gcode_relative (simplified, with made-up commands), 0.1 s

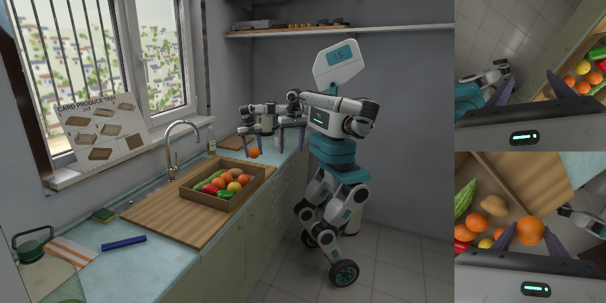R 542 10 163, -11 21 -97, -99 -1 11, 71. L 439 262 273, 0 0 -100, 100 -1 0, 89. Base. Camera 998 1401 761, -20 -91 -37, -97 22 -3

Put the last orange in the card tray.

T1 G91 G1 X10.6 Y12.3 Z-20.8 A-0.2 B-1.2 C-0.7 S66.6
